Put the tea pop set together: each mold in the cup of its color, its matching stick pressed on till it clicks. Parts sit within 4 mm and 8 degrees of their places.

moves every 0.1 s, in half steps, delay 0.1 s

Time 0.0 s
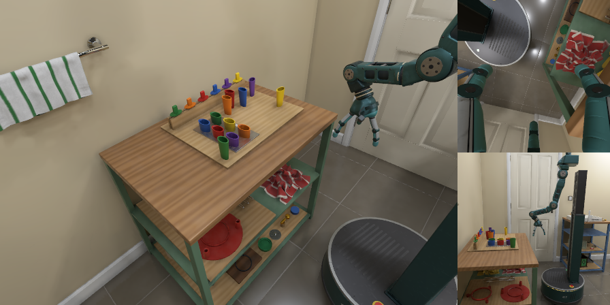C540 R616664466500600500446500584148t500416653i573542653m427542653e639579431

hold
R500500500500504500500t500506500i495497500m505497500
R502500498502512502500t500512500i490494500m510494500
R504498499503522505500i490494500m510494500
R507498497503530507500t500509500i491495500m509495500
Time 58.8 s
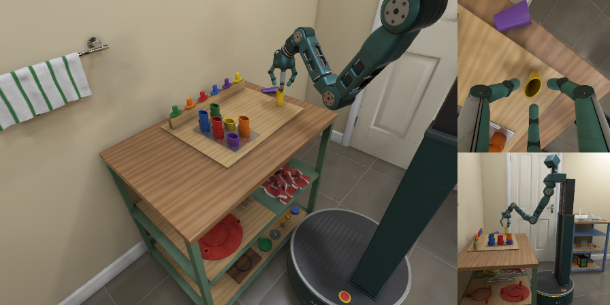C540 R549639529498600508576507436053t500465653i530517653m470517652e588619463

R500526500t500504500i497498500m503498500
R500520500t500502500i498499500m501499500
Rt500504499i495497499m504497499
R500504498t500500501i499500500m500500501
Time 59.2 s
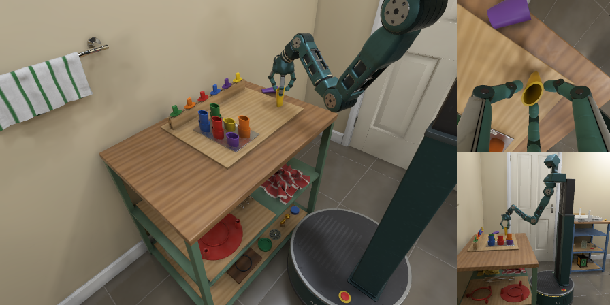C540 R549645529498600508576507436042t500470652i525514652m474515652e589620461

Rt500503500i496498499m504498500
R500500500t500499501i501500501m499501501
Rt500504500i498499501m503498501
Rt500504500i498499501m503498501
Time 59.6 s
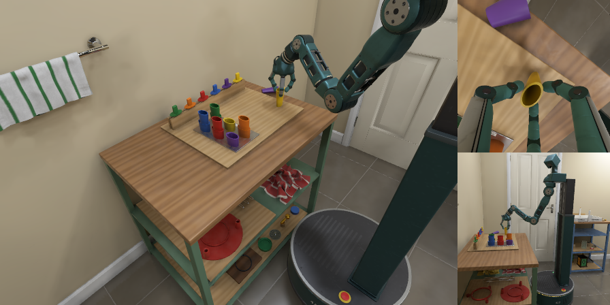C540 R549646529498600508576507436037t500472652i522513651m477514652e589620460

Ri497498500
Rt500499500i499499500m505497500
Rt500502499i497498499m504498498
Rt500506498i493496497m507496496
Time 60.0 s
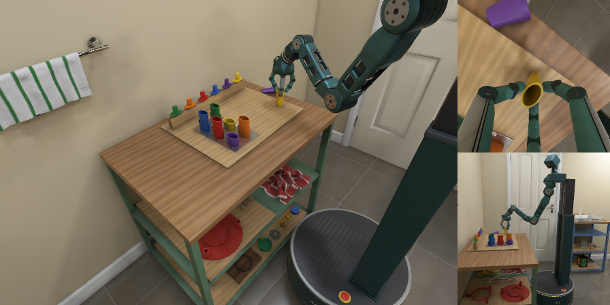C540 R549645529498600508576507436034t500474653i521512653m478513653e589620460

Rt500511496i489493495m510494495
R498490500500498500500i490494495
R496474497500494500500i491494496m509495496
R488462491500484500500
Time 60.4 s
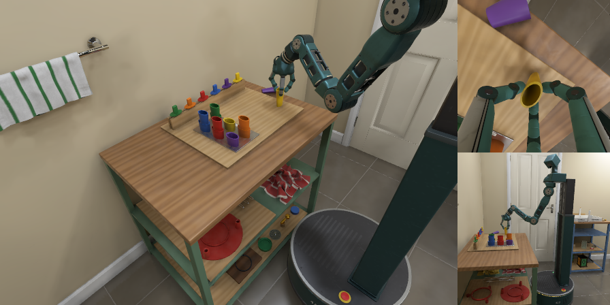C540 R549645529498600508577507436030t500475652i519511652m480511652e589620461

R472462480500472500500t500509497i492494496
R456468468500464500500
R449476463500462500500
R445482462500460500500i492494496m508494496
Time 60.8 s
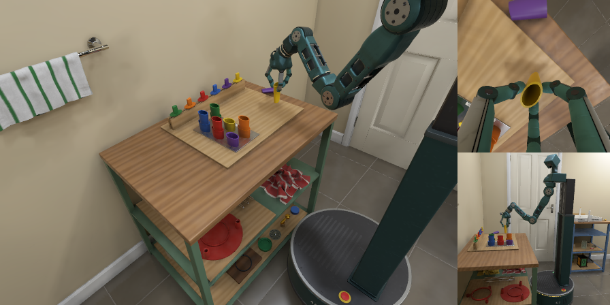C540 R544638525497600508587507450030t500475652i519511652m480511652e587618463

R445486462498460500500i492494496m508494496
R445490460498460500500i492494496m508494496
R445490460500460500500i492493496m508494496
R445492462500460500500i492493496m508494496
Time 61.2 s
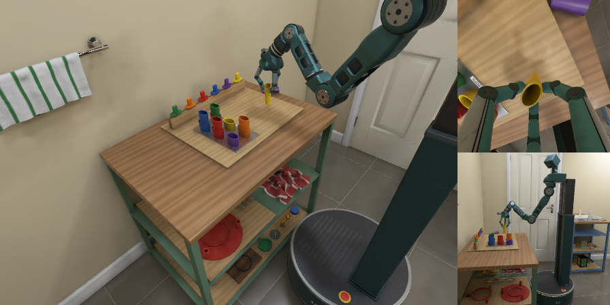C540 R532635517495600506597506477030t500475652i519511652m480511652e582617464

R445494462498460500500i492493496m507494496
R445494462498460502500i493493496m507494496
R445494462500460502500i493493496m507494496
R445494460500460500500i493493496m507494497
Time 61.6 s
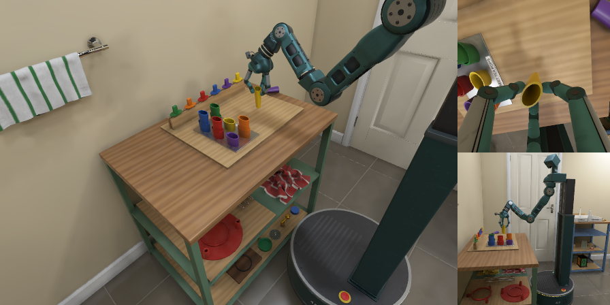C540 R521633508494600504600506506030t500475652i519511652m480511652e576614465

R445494460500460500500t500510496i493493496m507494497
R445496462498460500500i493493496m507493497
R445496462498460500500i493492496m507493496
R445496462500460500500t500509497i493492497m507493497
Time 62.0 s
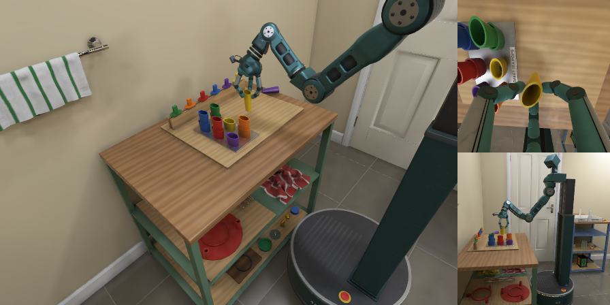C540 R509632500493600502594506534030t500475652i519511652m480512652e569611465

R445496460500460502500i493492497m507493497
R445496460500462502500i493492497m507493497
R445498462500462500500t500510496i493492496m507493497
R452500465500466500500i493492496m507493497
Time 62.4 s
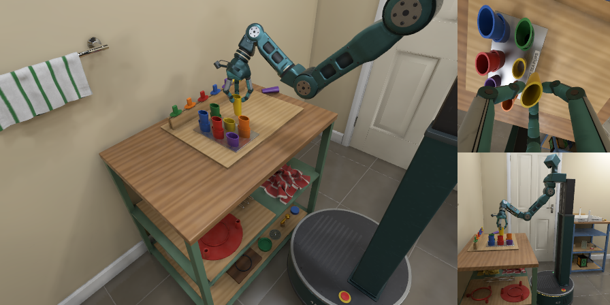C540 R498631492493600500580506559030t500475652i519511652m480511652e561606465

R467502475498476500500i493492495m507493496
R481502486498486500500t500509497i493492496m507493497
R493500494500494502500i493492496m507493496
R498500500i494492496m506493496
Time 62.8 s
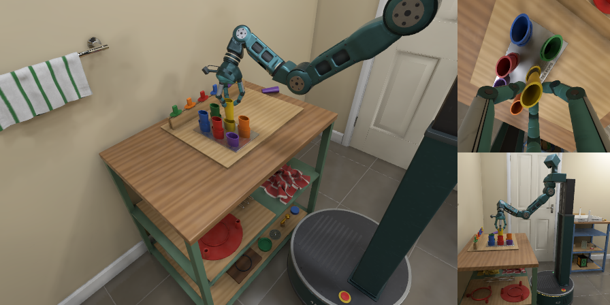C540 R490632486494600498568506573030t500475652i519511652m480511652e555601464

Rt500510496i494492496m506493496
Ri494492496m506493497
R502506500500502500500i494492496m506493497
R502520502498506502500i494492496m506493497
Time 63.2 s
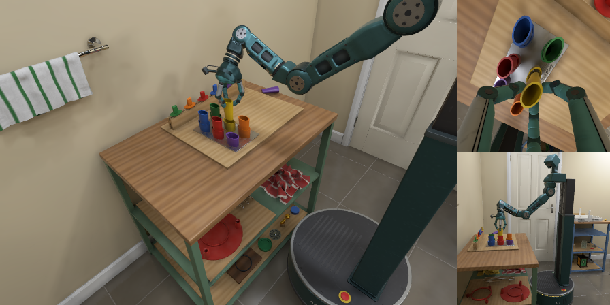C540 R490632486493600498567506574030t500475652i519511651m480511652e555601464

R504532503497506504500i494492497m506493497
R504538503497504504500i494492497m506493497
R502538500i494492497m506493497
R500534500i494491496m506493497
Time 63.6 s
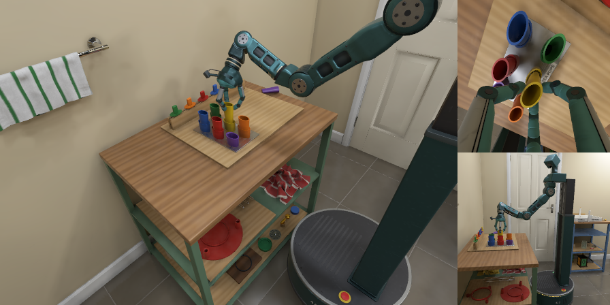C540 R490638486491600497569509571030t500475652i520511652m480512652e557604464

R500528500i494491496m506493497
R500522500i494491496m505493497
R500514500i494491496m505493497
R500506500i494491497m505493497
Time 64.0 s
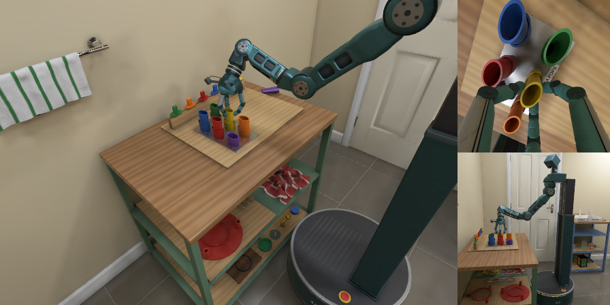C540 R490644487491600497570509571030t500475652i519511651m480512652e559605463

Ri494491497m505493497
Ri494491497m505493497
Ri494491496m505493497
Rt500505498i497496498m503496498
Rt500501500i499500500m501500500
Rt500499500i501501500m499500500
Rt500498500i502501500m498501500
Rt500498500i502501500m498501500
Rt500498500i503501500m497502500
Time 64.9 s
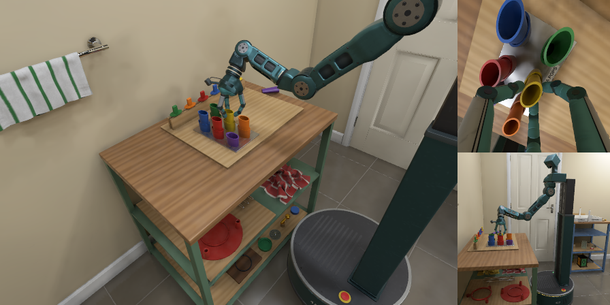C540 R490644486491600497570509571034t500472652i521512652m478512652e559606463

Rt500494500i507504500m493504500
Rt500495500
Ri506503500
hold
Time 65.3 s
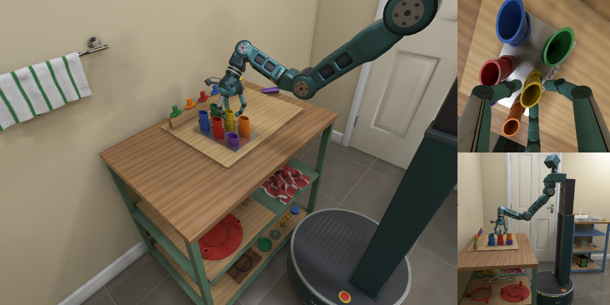C540 R490645486491600497570509571047t500467652i527516652m473516652e559606463

Ri502501501
hold
R502488502500502500500
R503472505500504502500
R515464524498510508500
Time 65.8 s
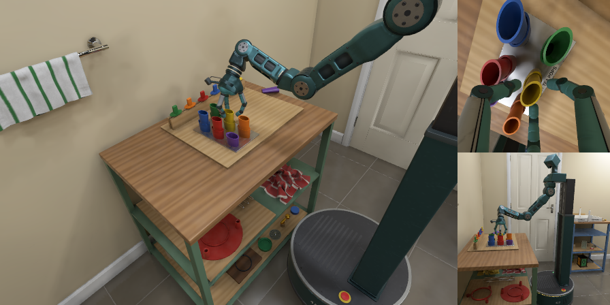C540 R490643487491600497570509571050t500467652i530517653m471517652e559605463

R538474551497520514500
R556486575494528519500
R560496582494530521500
R560500584495530522500
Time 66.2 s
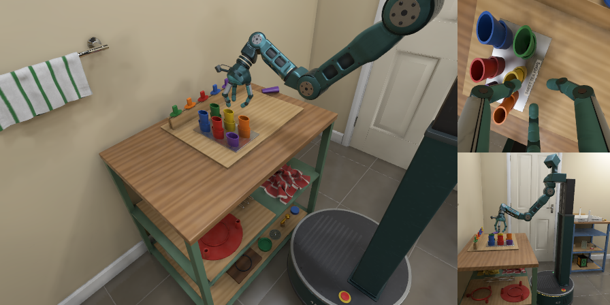C540 R498638498479598496579519559050t500467652i530517653m471517652e565608466

R558504584495532522500
R558504584494532521500
R558506584495532522500
R558508582495530522500
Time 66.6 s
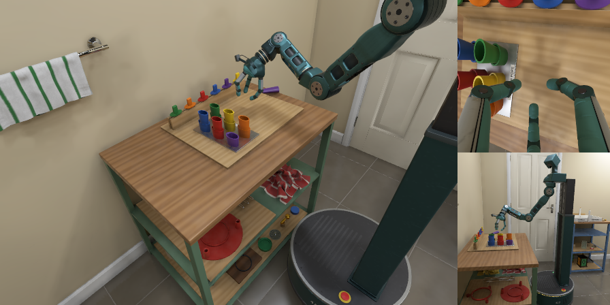C540 R510638516464593499586534539050t500467652i530517653m471517652e577612470

R558508582495530523500
R558506584495532523500
R558508584495532522500
R558508582495532522500
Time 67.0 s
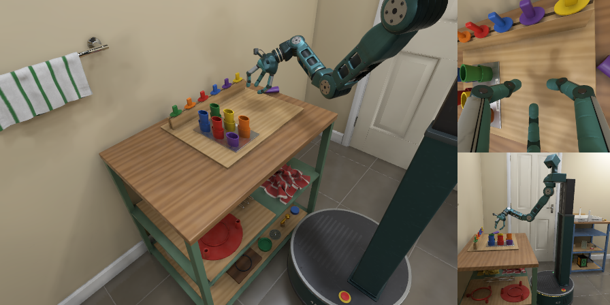C540 R521640533449586505585549518050t500467652i530517653m471517652e587613473

R558506582495532522500
R558506582495532522500
R558508584495532522500
R556510581495530522500
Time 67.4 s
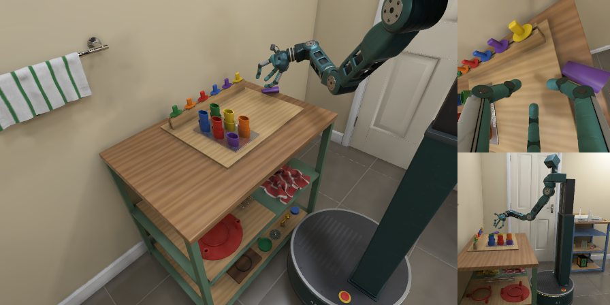C540 R533641551438577514578563497050t500467652i530517653m471517652e595612477

R555510579495530522500
R547510567496526518500
R536510551498520512500
R520508529498512508500
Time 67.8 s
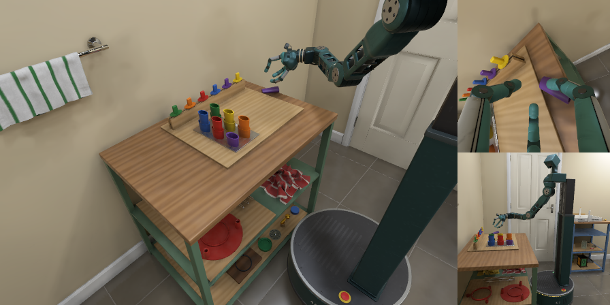C540 R544643566432569524566573480050t500467652i530517653m471517652e600608483

R508504512
R500502502500502500500
hold
hold
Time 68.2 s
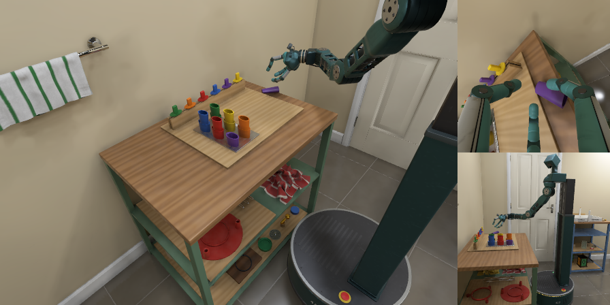C540 R545644569431567527563574477050t500467652i530517653m471517652e601607485

R500504498
R500518498e500520498
R500532500e500536498
R500538500e500544500
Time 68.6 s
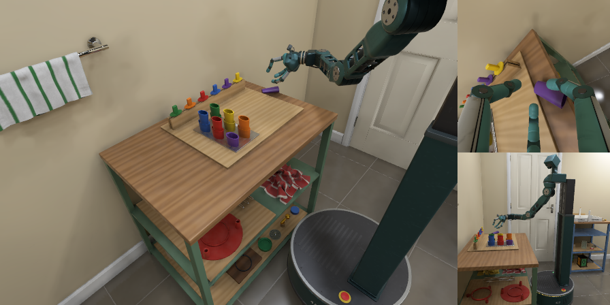C540 R545646569431568527564574477050t500467652i530517653m471517652e601608484

R500528502e500532500
R500514500
hold
hold
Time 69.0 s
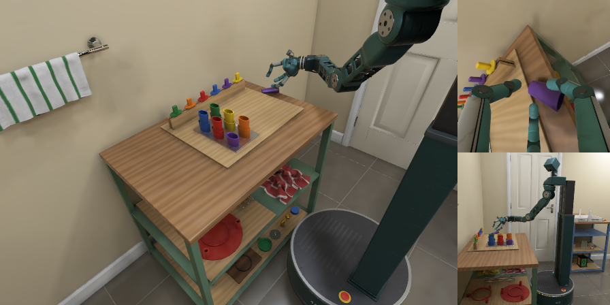C540 R545651569431567527564574477050t500467652i530517653m471517652e601615484

hold
R500502500
R500504500t500497500i502501500m497502501
R500516502t500491500i507504500m492504501
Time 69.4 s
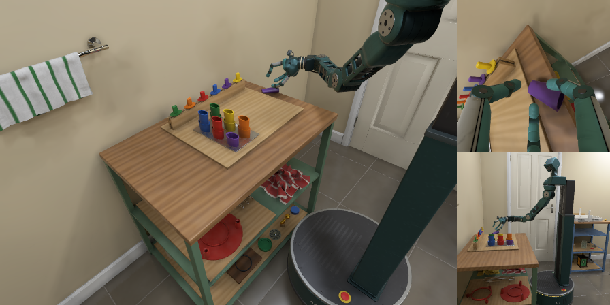C540 R545651569431568527564574477050t500467652i530517653m471517652e601614484

R500528502t500486500i511507500m488507500
R500534502500500498500t500488500i511506500m489506500
R500532500
R500526500t500497500
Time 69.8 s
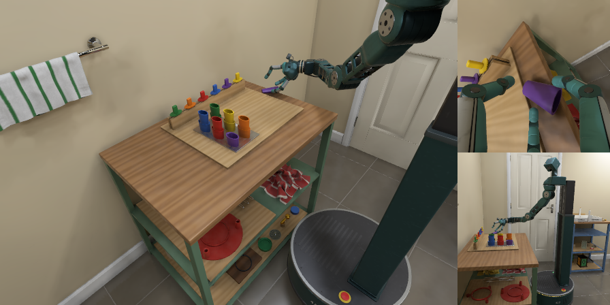C540 R545657569432568527564573478076t500453653i540523653m460523653e601613486

R500522498t500501500i499499500m501499500
R500512500t500505499i493496499m507496499
R500506500t500502500i498499500m502499500
R500504502t500501500i499499500m501499500
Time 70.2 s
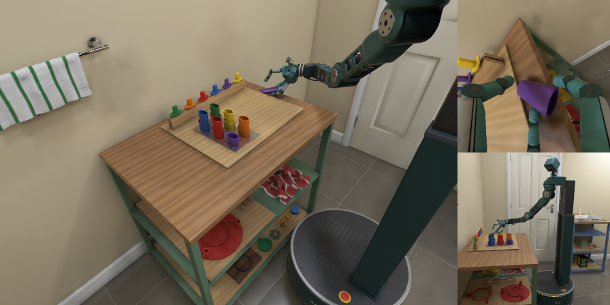C540 R545660569432568527564573478072t500455652i538522653m462522652e601611488

R500504500t500505500i495497499m505497499
R500506500t500509499i490494498m510494498
Rt500510498i488493497m512493497
Rt500510499i489494498m511494498
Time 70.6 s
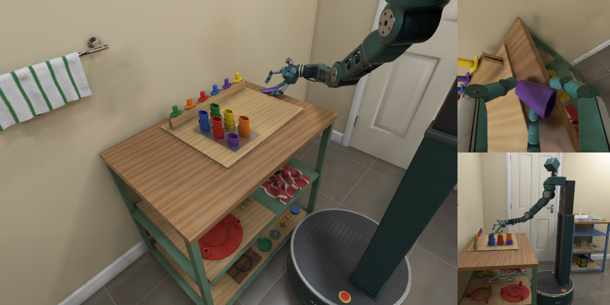C540 R545662569432568527564573478059t500461652i533519652m468519651e601611488

R500500500t500498501i503502501m497502501
Rt500501502i503501502m497502502
Rt500502501i502501501
hold
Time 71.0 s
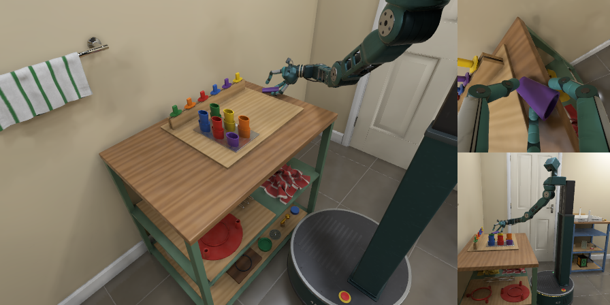C540 R545661569432568527564573478057t500464652i533519652m468519652e601610489

Rt500501500i499499500m501500500
Rt500503499i493496499m506497499
Rt500506498i489494497m510494497
Rt500508497i488493496m512493496
Rt500506498
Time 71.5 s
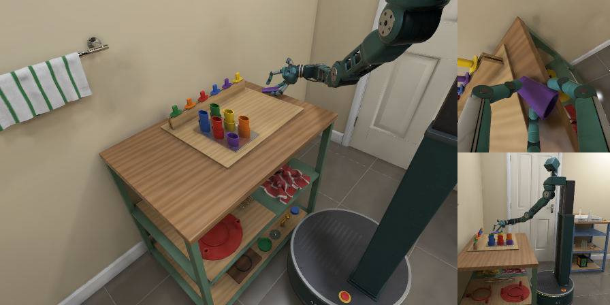C540 R545662569432568527564573478051t500470652i531518652m470518652e601610489

Rm510494497
Ri490494497
hold
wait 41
R500482500
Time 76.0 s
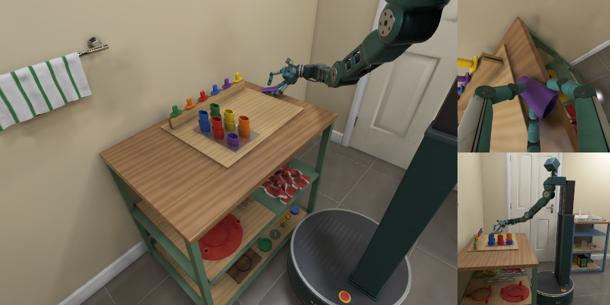C540 R545662569432568527564573478045t500475650i530517652m470517652e601610489

R498460500500498500500t500498501i492495498m508495498
R489432496502494498500t500500501i490495497m510494497
R473414490503490496500
R452416478506482493500t500501500
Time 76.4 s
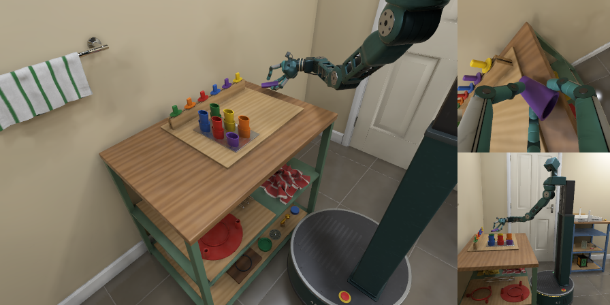C540 R544652569432568526565573480046t500475650i530517652m470517652e601613486

R434424466508474489500
R422438453512470484500
R420448444512470480500
R421458438512470480500
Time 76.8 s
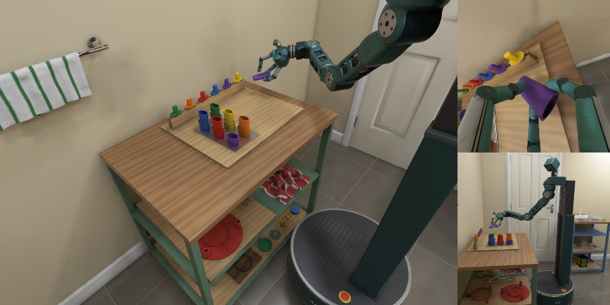C540 R530637561435573518574567497045t500475650i530517652m470517652e595613485

R424464435513470478500
R427470431513472476500
R429474430513474476500
R432478426513476476500
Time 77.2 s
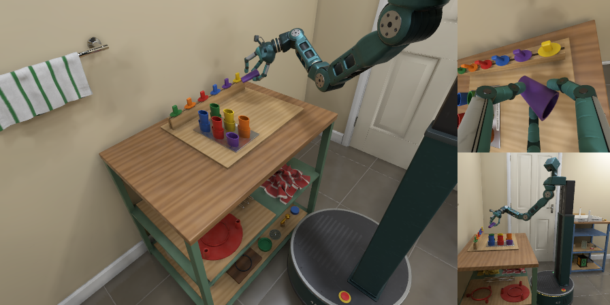C540 R515630547444582513583553519045t500476650i530517652m470517652e585612484

R434480425514476474500
R435482421516478473500
R437482419518480473500
R440482414518482473500
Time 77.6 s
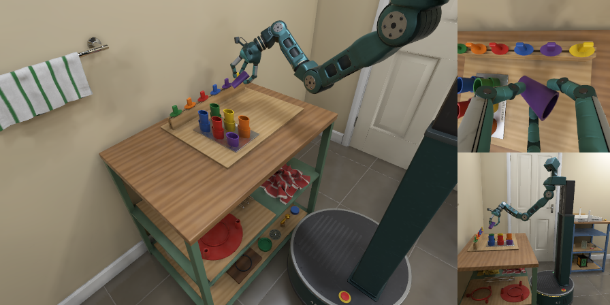C540 R502627531458590515586534538045t500476650i530517652m470517652e574611480

R443482410520484472500
R446482405522486472500
R450482399522488474500
R454484396522490474500
